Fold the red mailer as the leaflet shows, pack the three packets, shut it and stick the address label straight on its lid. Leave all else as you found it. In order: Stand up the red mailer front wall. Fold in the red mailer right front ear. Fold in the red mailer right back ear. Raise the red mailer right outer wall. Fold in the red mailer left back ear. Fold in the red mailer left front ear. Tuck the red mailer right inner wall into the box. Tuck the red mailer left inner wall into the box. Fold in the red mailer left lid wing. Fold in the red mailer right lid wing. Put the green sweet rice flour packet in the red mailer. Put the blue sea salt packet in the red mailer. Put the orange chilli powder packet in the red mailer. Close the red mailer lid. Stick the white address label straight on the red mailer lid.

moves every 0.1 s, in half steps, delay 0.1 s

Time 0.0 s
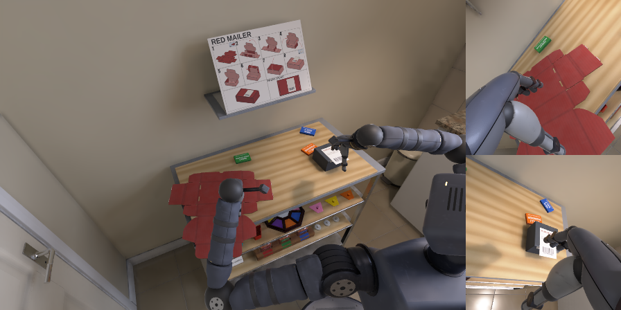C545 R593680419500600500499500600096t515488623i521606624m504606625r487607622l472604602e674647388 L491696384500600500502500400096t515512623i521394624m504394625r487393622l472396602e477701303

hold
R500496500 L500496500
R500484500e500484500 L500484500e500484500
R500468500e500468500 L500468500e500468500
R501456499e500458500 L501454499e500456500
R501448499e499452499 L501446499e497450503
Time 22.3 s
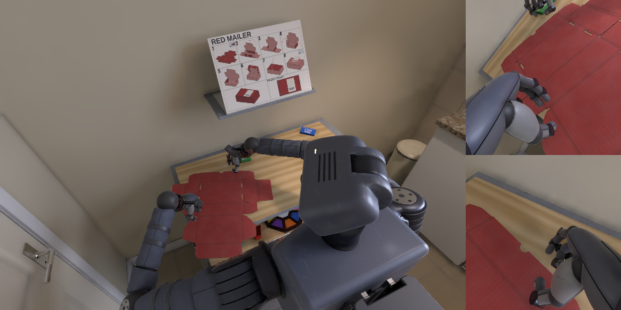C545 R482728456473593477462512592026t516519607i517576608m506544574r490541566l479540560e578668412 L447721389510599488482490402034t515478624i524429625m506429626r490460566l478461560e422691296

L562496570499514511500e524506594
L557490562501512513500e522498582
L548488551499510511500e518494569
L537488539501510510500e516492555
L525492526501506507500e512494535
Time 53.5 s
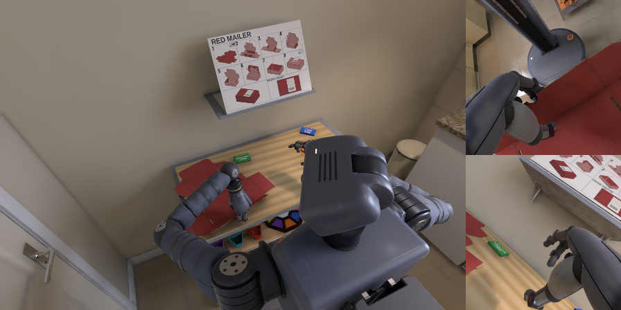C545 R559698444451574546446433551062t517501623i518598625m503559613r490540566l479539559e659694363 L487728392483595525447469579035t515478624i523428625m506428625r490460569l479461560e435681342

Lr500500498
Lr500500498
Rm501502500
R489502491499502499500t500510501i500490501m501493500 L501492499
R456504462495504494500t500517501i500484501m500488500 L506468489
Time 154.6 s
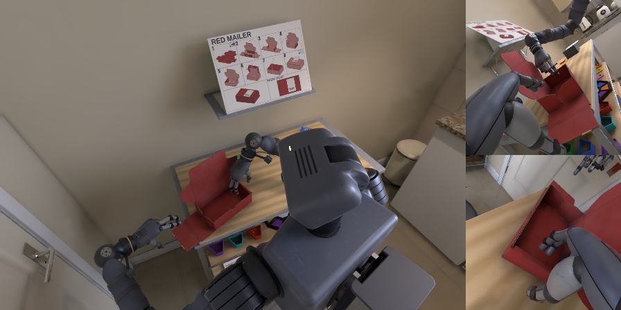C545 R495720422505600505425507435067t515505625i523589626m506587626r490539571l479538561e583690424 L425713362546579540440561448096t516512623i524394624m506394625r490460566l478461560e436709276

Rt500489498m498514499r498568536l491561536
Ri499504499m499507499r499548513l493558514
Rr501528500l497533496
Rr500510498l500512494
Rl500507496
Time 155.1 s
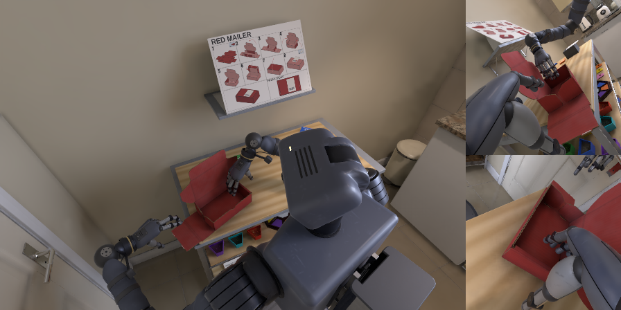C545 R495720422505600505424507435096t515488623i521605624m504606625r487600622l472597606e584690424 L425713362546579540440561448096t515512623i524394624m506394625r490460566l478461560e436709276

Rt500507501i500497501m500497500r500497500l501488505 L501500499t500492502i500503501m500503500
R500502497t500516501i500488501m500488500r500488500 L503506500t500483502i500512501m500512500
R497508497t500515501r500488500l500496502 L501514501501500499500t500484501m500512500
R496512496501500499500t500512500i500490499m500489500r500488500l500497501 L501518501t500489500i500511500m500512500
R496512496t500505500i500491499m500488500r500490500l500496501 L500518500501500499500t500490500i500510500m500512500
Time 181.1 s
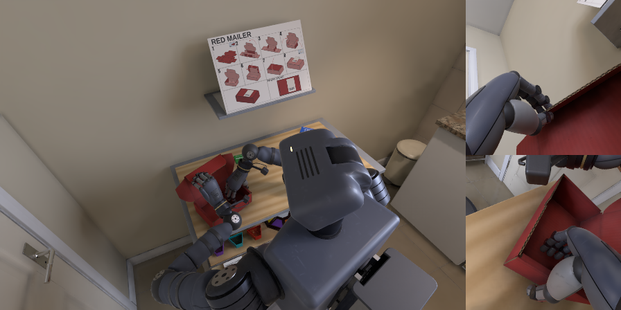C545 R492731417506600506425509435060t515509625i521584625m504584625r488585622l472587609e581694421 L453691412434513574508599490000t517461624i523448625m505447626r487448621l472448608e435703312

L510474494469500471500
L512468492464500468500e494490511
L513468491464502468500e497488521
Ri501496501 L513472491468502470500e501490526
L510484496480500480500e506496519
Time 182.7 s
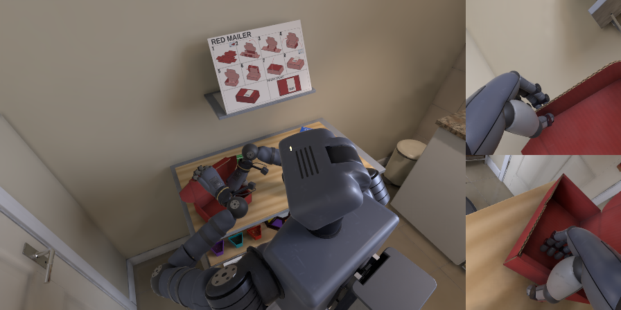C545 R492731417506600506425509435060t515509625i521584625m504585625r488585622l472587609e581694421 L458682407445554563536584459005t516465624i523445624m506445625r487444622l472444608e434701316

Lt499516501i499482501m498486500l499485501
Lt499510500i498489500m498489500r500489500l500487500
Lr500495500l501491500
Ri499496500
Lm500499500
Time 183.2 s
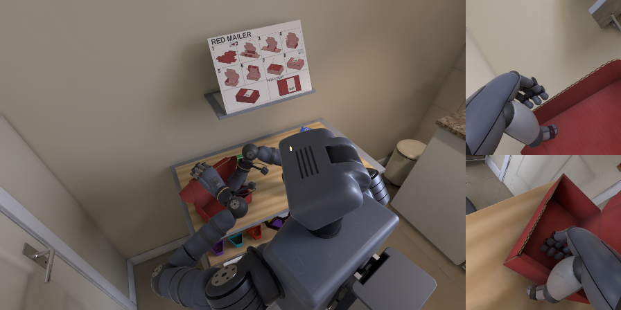C545 R492731417506600506425509435060t515509625i521584625m504585625r488585622l472587609e581694421 L458682407445554563536584459045t515483624i522423625m504423626r487423622l472422609e434701316

hold
hold
Ri500497500
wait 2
L524480476487500498500
L538460450475500490500
Ri499497501m500501501 L509450447466500471500e506486537
L462452457462500451500e493476528
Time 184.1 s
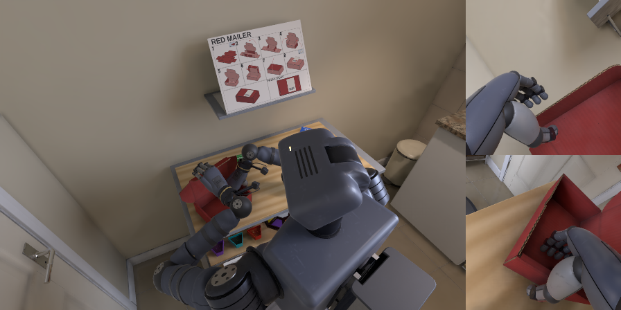C545 R492731417506600506425509435060t515509625i521584625m504584625r488585622l472587609e581694421 L462678402446561558538579452046t515484624i521423625m504422626r487422622l473420609e436701319

L427456460468500437500
L413466462480500432500
Rm501500501 L413500471505500439500
L416536481529500448500
L419564487538502456500
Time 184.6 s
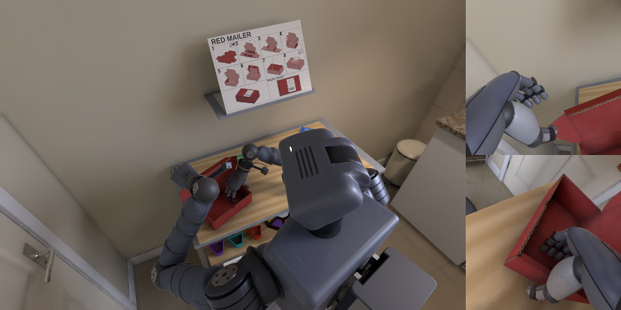C545 R492731417506600506425509435060t515509625i521584626m504585625r488585622l472587609e581694421 L447671390489589544569539439046t515484624i521423625m504422626r487422622l473420609e435700317

L418576489538504458500
Rm501500501 L420580494526506453500
L421582498512508447500
L423578507503508444500
L428576515502508448500
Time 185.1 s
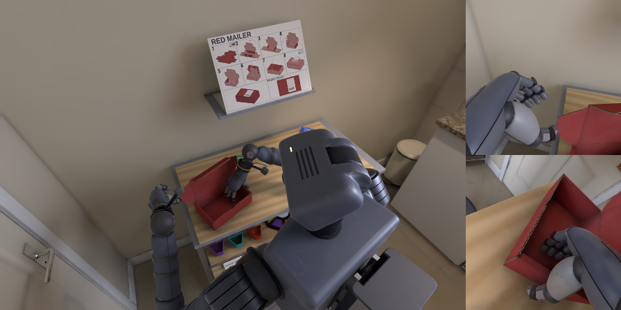C545 R492731417506600506425509435060t515509625i521584626m504584626r488585622l472587609e581694421 L430687388523573564579524444046t515484624i521423625m504422626r487422622l473420609e443715285

L446566542501506467500
L465552563
L484530551
Ri499498500
L501500507
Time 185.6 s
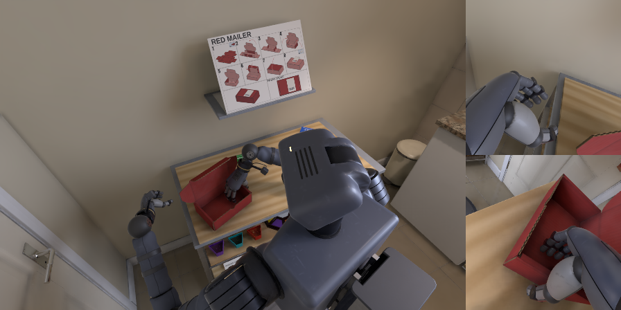C545 R492731417506600506425509435060t515509625i521584626m504584626r488585622l472587609e581694421 L416704397548561563580500440046t515484624i521423625m504422626r487422622l473420609e443715289

Rm500500501
L504502507
L517504517
Rm500501501 L531508529
Ri499498500m500501500 L536508535
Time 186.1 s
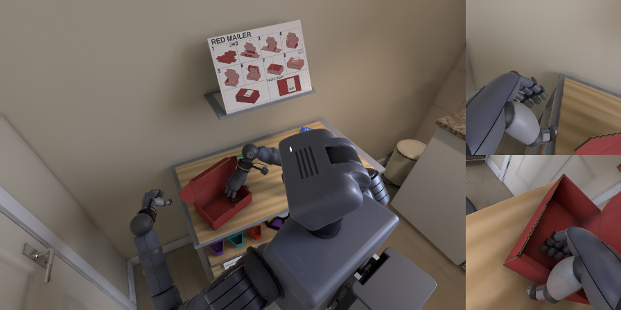C545 R492731417506600506425509435060t515509625i521584625m504584625r488585622l472587609e581694421 L417704398547562563580500440046t515484624i521423625m504422626r487422622l473420609e444715290

L538508533
Ri500498500 L534506518
L531504499
L526500485
L524500479
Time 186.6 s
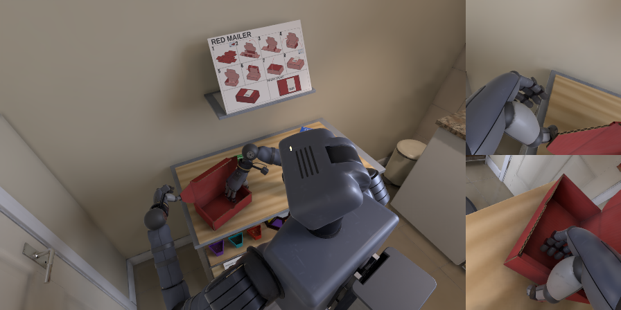C545 R492731417506600506425509435060t515509625i521585625m504585625r488585622l472587609e581694421 L427705403547562563580500440046t515484624i521423625m504422626r487422622l473420609e448718293

L527502476
L533502476t500501501
Rm499500501 L535502482
L536504489t500503501
Ri499498501 L535502501t501504500
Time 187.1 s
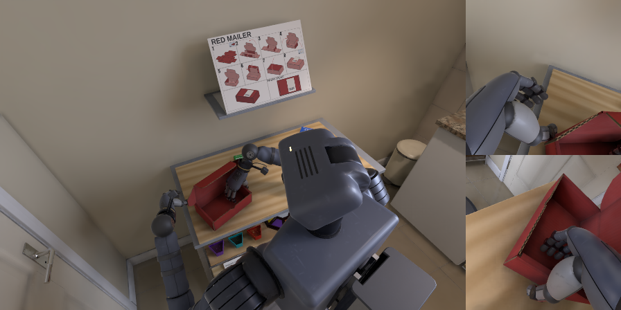C545 R492731417506600506425509435060t515509625i521584625m504585625r488585622l472587609e581694421 L435705397547562563580500440043t515481625i521423625m504422626r487422622l473420609e452721287

L536502511t501505500
L534500521t502507500
L532500527
Rm500501501 L523498535499506499500t504508501
L516500539499510499500
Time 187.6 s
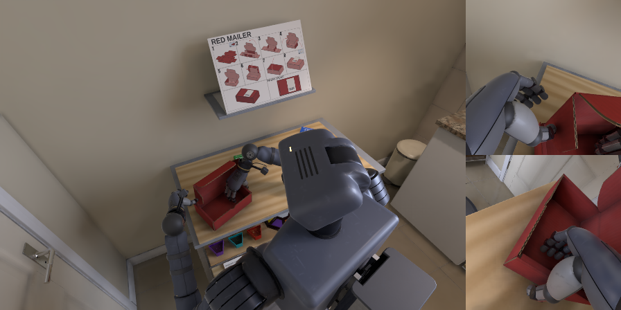C545 R492731417506600506425509435060t515509625i521584625m504584625r488585622l472587609e581694421 L443705398547562563580501440044t513482624i521423625m504422626r487422622l473420609e456723289

Ri500499500 L507500529500508500500t504504500
L502502514
Lt503500500
Lt503499500
Lt501496500i500504500m500505500r500504500l500503500
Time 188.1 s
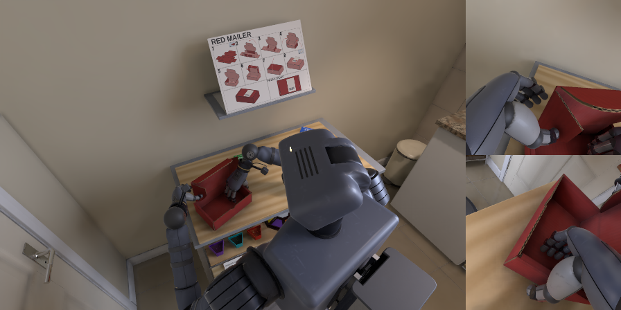C545 R492731417506600506425509435060t515509625i521584625m504584625r488585622l472587609e581694421 L445704403550562560577500436050t515488624i521423625m504422626r487422622l473420609e455722294

L504502510500502500500t500495500i500505500r500505500l500504500
L506502513500504500500t500494500i500505500m500505500r500505500l500504500
Ri500499501 L508502515499504499500t500495500i500505500m500505500r500505500l500504500
L506504513499504499500t501501500i500505500m500505500r500505500l500504500
Rm500501501 L505504512500504500500i500505500m500506500r500505500l500504500
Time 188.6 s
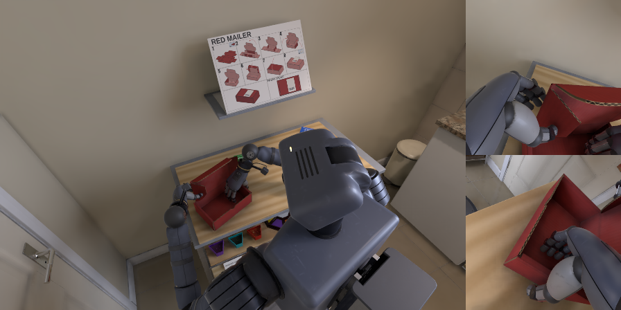C545 R492731417506600507425509435060t515509625i521584625m504584625r488585622l472587609e581694421 L446704404551562560575500434040t514483624i521428625m504428626r487428622l473425609e454721295

L505502512500504500500i500505500m500506500r500505500l500505500
L504502510500504500500i500505500m500506500r500505500l500505500
L504502510i500505500m500506500r500505500l500505500
L502504509500502500500i500505500m500506500r500506500l500505500
Ri501500500 L504504507i500505500m500506500r500506500l500505500
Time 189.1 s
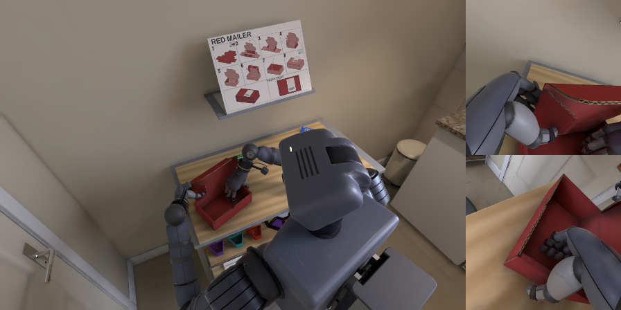C545 R492731417506600506425509435060t515509625i521584626m504585626r488585622l472587609e581694421 L448704406554562557573500431034t513485624i521436625m504437626r487436622l472432609e454721296

L502502506i500505500m500506500r500506500l500506500
L502502506i500505500m500506500r500506500l500506500
Ri500499500 Li500505500m500506499r500506500l500506500
Li500506500m500501499r500505500l500506500
L500502506t502488499i499503498m500503498r501502499l500508500
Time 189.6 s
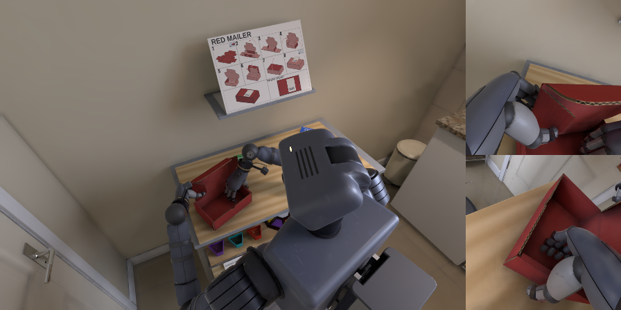C545 R492731417506600506425509435060t515509625i521584625m504585625r488585622l472587609e581694421 L449704406554562557572500431025t514486624i521445626m504447626r487446622l472442609e454721297

Rm499500500 Lt503472495i499509495m500506497r501504498
Lt504460488i499515492m501510495r501506498
Lt504465487i499517491m501511494r501507497
Ri500499500 Lt503472488i496516493m501514494r501507497l501502500
Lt503471488i495517493m501514494
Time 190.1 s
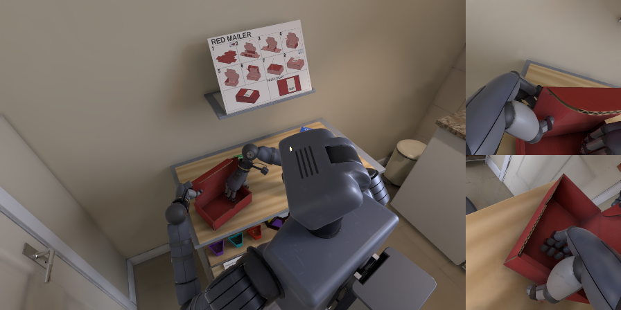C545 R492731417506600506425509435060t515509625i521584625m504585625r488585622l472587609e581694421 L449705407554562557572500431002t516468622i524452623m505450624r488449621l472450609e454721297

Rm500500501 Lt502478492i498514494m501511495r501505498l500501500
L497502500t501492498i500504498m501503498r500501499l500499500
L495502497t501500499i502497500m501498499r500498500l499498500
L492502494497496500500t501501499i502496499m501496499r500497500l500496500
L489502491497494500500t500502499i501496499m500496499r500496500l500496500
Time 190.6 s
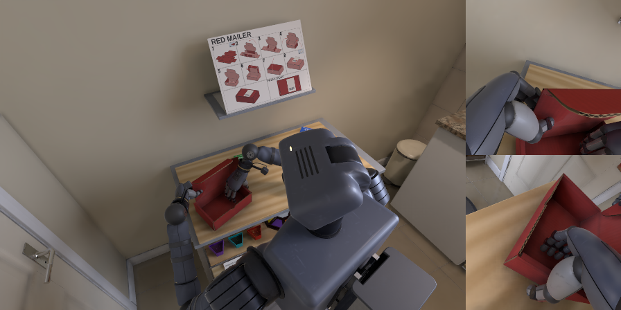C545 R492731418506600506425509435061t515509625i521585625m504585625r488585622l472587609e581694421 L449704407554561557572501431004t515470623i522452624m504450625r487449621l472450610e454721296

Ri500499501 L489502491500492500500t500502500i501496500m500496500r500496500l500495500
L489502491500492500500t500511501i502480501m500482500r500480500l500480500
L489502488500492500500t501518501i500475501m500473500r500477500l500476500
Ri499499501 L485502486500492500500t501519501i499479501m501481500r500484500
L482502486500492500500t501515500i497491501r500493500l501490499
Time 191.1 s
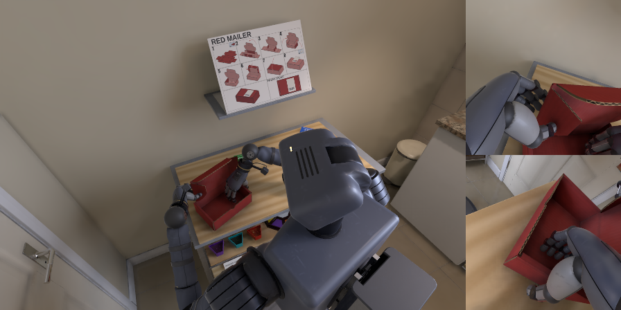C545 R492731417506600506425509435060t515509625i521584625m504585625r488585622l472587609e581694421 L446704403550562560577500436037t515483623i524432624m503430625r487429622l472430610e455722294

L481502487499492499500
L481502490499494499500t500498500
L479502489t500493501m500500501
L477502483
Rm500499501 L472502477t500495500
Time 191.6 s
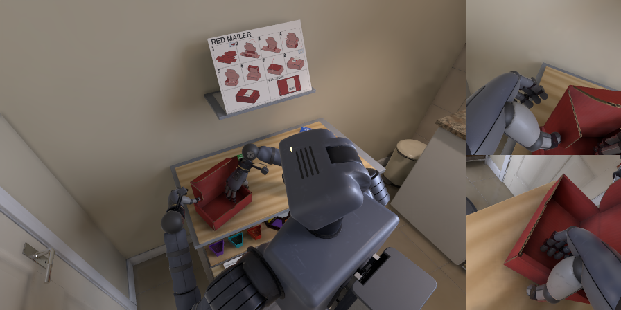C545 R492731417506600506425509435060t515509625i521584626m504585625r488585622l472587609e581694421 L441704399547561563580500440056t515493624i521422625m504422625r487422622l473420609e455722290

L456502472t500495500
Ri500499500 L446502473t500494500
L461502483
hold
hold
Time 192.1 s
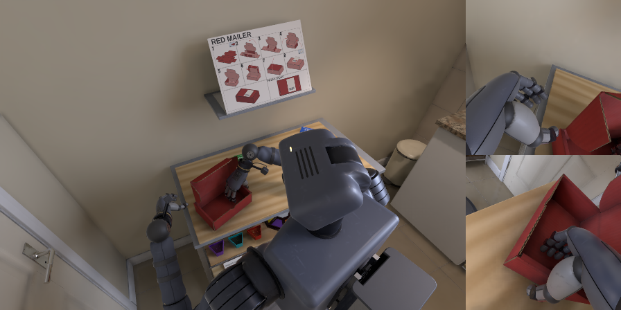C545 R492731417506600506425509435059t515509625i521584626m504584626r488585622l472587609e581694421 L431704392547561563580500440048t515485624i521422625m504422626r487422622l473420609e450720283

hold
hold
R505486509500500497500t500503500i500496500m500495500r500496500l500496500 L542504484485504510500
R505448512497500500500t500504500i500495500r500495500l500495500 L586506464469510519500
R505412512491504511500t500504500i500495500m500494500r500495500l500496500 L608504453463512525500
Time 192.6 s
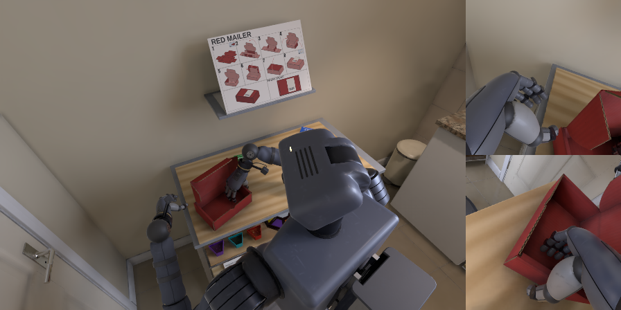C545 R492731418507600506425509435058t515510625i521583626m504583626r488584622l472586609e582694422 L434705391546565560579500439047t515484624i521422625m504422626r487422622l473420609e450719283

R515404511486512518500t500504500i500496500m500497500r500496500l500497500 L608504450460514524500
R527418519479526516500t500504500i500498500 L608504453446516518500
R539440529475540508500t500506499i500497499m500498499 L606506460434516513500e445458610
R546466537470548500500t500502500i500499500m500500499 L595506480445516519500e442446613
R547480535469554492500i500501500 L584508501464516526500e443432601
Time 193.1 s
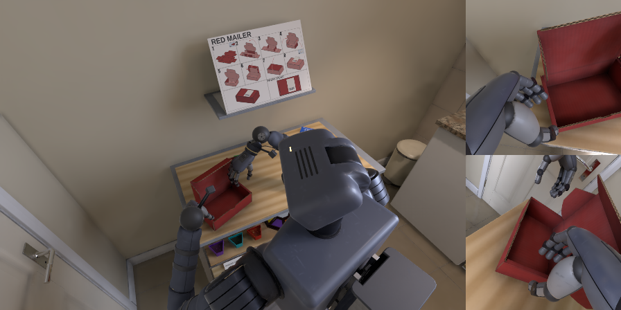C545 R497709422495600491414491449045t515516624i521577625m504577625r488578622l472580609e591690424 L462707377538590520572485432047t515484624i521422625m504422626r487422622l473420609e443715294

R549482534469556490500m500501500 L567512540481516530500e462432605
R547482535471556488500t500499500 L550516578488514532500e487436615
R539486541469556490500 L540526593486512526500e502440611
R528490547468558494500 L530540583482510519500e503442591
R511490552467558502500 L517562549487506512500e493456546
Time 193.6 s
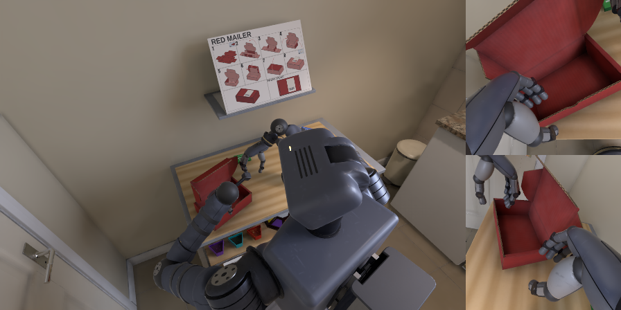C545 R509704431492594467400492501046t515516625i521578625m504578625r488578622l472580609e607687422 L478711389513599497567489427047t515484624i521422625m504422626r487422622l473420609e436698323

R496490549470556511500 L506578519e491488502
R481490548471556515500 L499576501e496514477
R474492552471558515500 L499566496e502522475
R472494556471558515500 L500550500
R472496556471558515500 L500540500
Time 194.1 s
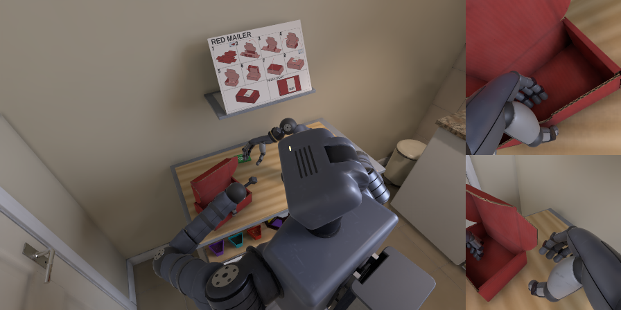C545 R507701444462579452416491553046t515516625i521578625m504578625r488578622l472580609e613688418 L480729395508599491566488426047t515484624i521422625m504422626r487422622l473420609e435695326

R473494554472558517500 L501524499
R471494549474554515500
R478498535482536510500 Li501497501
Li501496501m500497501
hold
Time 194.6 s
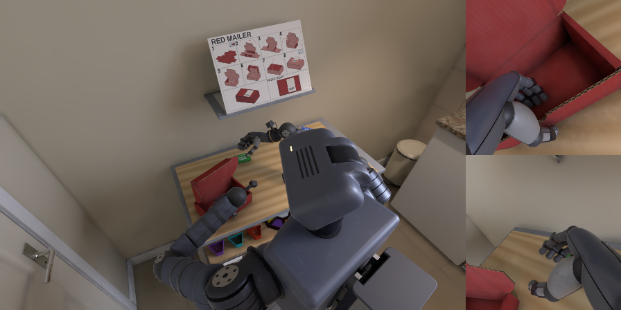C545 R499698457432562461450499586046t515516625i521578625m504578625r488578622l472580609e611692416 L479732396507600494566491426044t515484624i521425624m504425625r487422622l473420609e436696324

Li501495502m499496501
Li501494502m499495501
hold
R498504504 Li501493501m500496501
R498504507 Li502493501
R498504507 Li502492501
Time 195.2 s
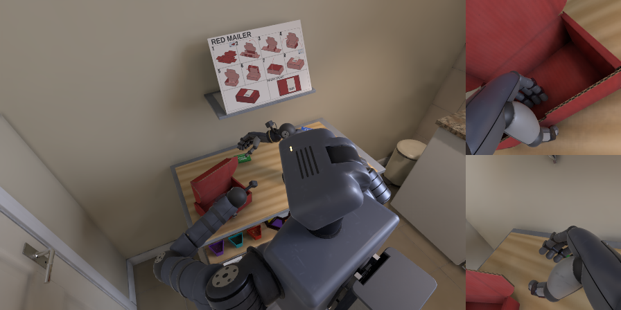C545 R499699457431562462451499587046t515516625i521578625m504578625r488578622l472580609e611692416 L480732395506600494566491426045t515484624i520425625m504423625r487422622l473420609e435696324

hold
Li502492501m500497502
Li502491501
R494504505
R483512507
R470520511 Li502490501m500498502
R456524517
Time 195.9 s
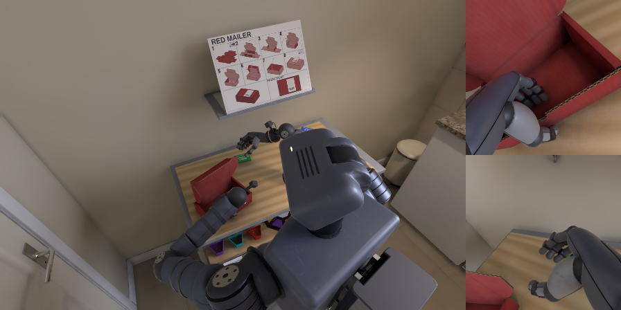C545 R498699458431561461451499587046t515516625i521578625m504578625r488578622l472580609e609693416 L480732395506600494566491426046t515484624i521425625m504422625r487422622l473420609e435696324

R453524520
R469516514 Li501491501
hold
hold
L502524496
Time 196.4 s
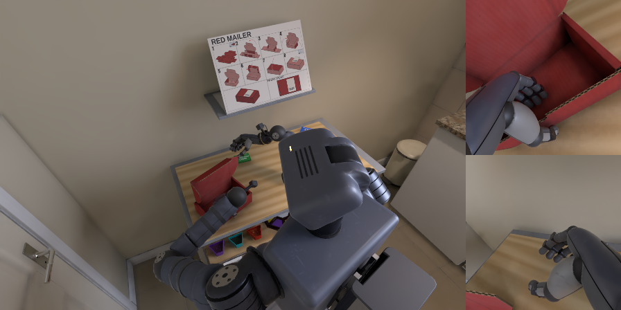C545 R490704461431561461450499587046t515516625i521578625m504578625r488578622l472580609e601695418 L480731396506600494566492425048t515484624i522419626m504423626r487422622l473420609e436696325

Li500497501
Li500499501m501497501
hold
Li499500500m500498500
R492504497 Li499501500
R477506483 Li499502500m500498500
R466508471
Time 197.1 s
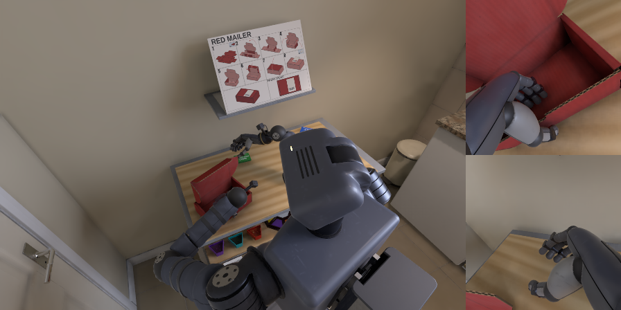C545 R490703460431562462451499587046t515516625i521578625m504578625r488578622l472580609e601695418 L480731396506600495566492425048t515484624i521419626m504422626r487422622l473420609e435696324

R462510467e485508498 Li500503500
R474508467499502499500 Li500504500
R490504471 Lt500496500i500502500m500501500
R505502472 Lt500492499i500504500m500502500
R513502478 Lt500490499i500505500m500503500r500504500l500504500
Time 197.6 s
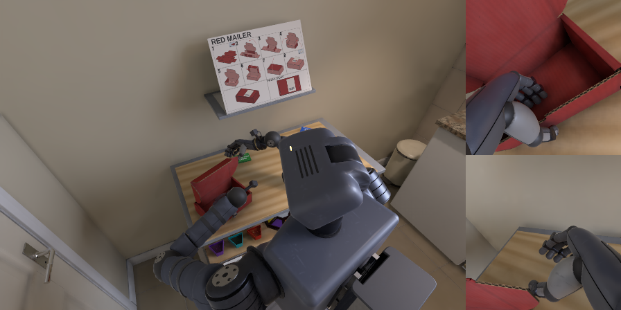C545 R483705452431562462451500587046t515516624i521578625m504578625r488578622l472580609e599698416 L480732396506600495566492425048t515484624i521419625m504423625r487422622l473420609e435696324

R517502477 Lt500492499
R520504471 Lt500493499i500505500r500504500l500504500
R518502466 Lt500495499i500504500
R511502464 Lt500497500i500503500m500499500
R502502463t500497500 Lt500498500
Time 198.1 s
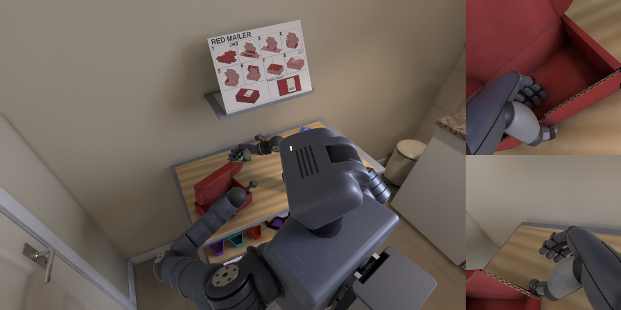C545 R488705444431562462451500587044t515519624i521578625m504578625r488578622l472580609e605699414 L480732396506600495566492425045t515482624i521419625m504425625r487427622l473425609e435696324

R492502464t500496500 Li500502501
R482502465t501494500 Lt500498500
R473500470t502493500 Lt500499500
R467500478499496501500t503492501 Lm500499500
R460498485500490500500t503492501
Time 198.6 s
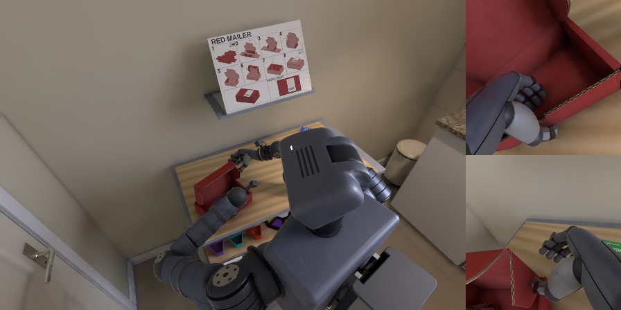C545 R486705436431562462451500587043t513520623i521578625m504578625r488578622l472580609e605701411 L480732396506600495566492425046t515483625i521419625m504425625r487427622l473425609e435696324

R465500494500490500500t504494501
R480502499
R493502501 Lt500499500i500501500
Rt503501500
hold
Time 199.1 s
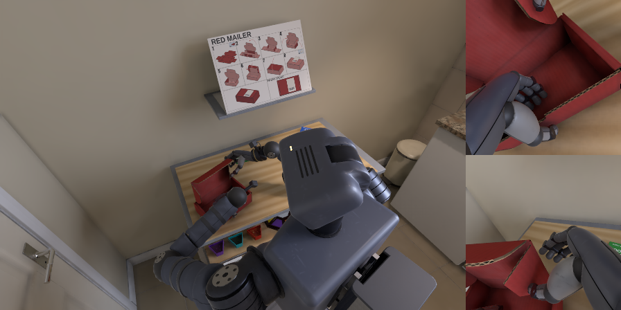C545 R480705433433561458446500584051t515512624i521578625m504578625r488578622l472580609e600702413 L480732396506600495566492425046t515483625i521419625m504424625r487427622l473425609e435696324

Rt502500500i500499500r500499500
R494502500500498500500t500505500i500495500m500496500r500495500l500496500
R490502498500496500500t500506500
R486502496500496500500i500495500m500496500r500495500l500496500
R486502496499496499500t501500500i500495500m500496500r500495500l500496500
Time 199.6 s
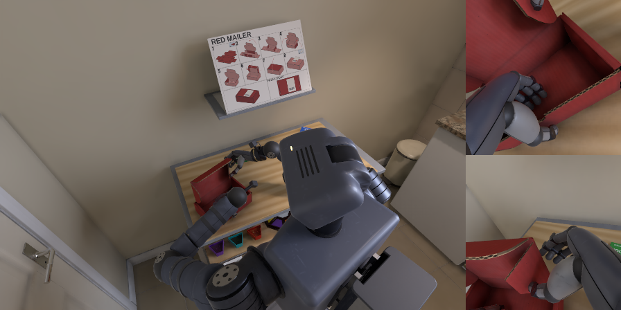C545 R480705433434561457445499584044t515515624i521574625m504575625r488574622l472577609e599702413 L480732396506600494566492425047t515483625i521419624m504424625r487427622l473425609e435696324

R488502495499496499500i500495500m500496500r500495500l500496500
R489502496500496500500t501498500i500495500m500496500r500495500l500496500
R492504497500496500500i500495500m500496500r500495500l500495500
R492504497i500495500m500496500r500495500l500495500
R493502498500498500500i500495500m500496500r500495500l500495500
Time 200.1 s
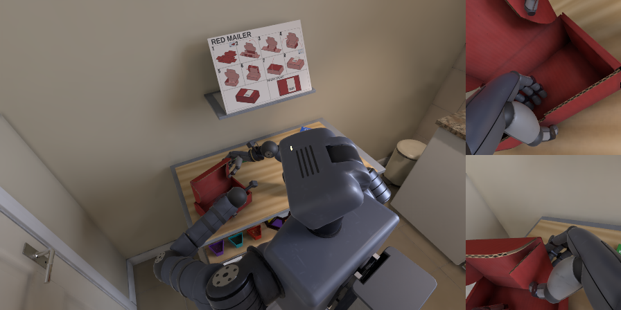C545 R477705431436561454442500581038t514514624i521566625m504569625r488566622l472571609e597702414 L480732396506600494566492425047t515483625i521419624m504424625r487427622l473425609e435696324

R492502499i500495500m500496500r500495500l500494500
Ri500495500m500496500r500495500l500494500
R494502500i500495500m500496500r500495500l500494500
Ri500495500m500496500r500495500l501494500
Ri500494500m500496500r500495500l501494500
